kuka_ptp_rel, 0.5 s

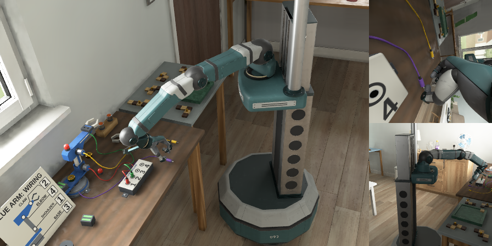R joints -34 83 35 110 134, 487 303 749, -50 19 -85, -36 -93 1, 13, tips 17 27 107, 17 67 108, 6 43 74. Torso joints 579. Base. Camera 294 1569 1896, 7 -79 -61, -100 -1 -9

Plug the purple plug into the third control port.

PTP_REL {A1 0.04, A2 0.95, A3 -0.46, A4 -0.67, A5 0.01}
GRIP(13.8)
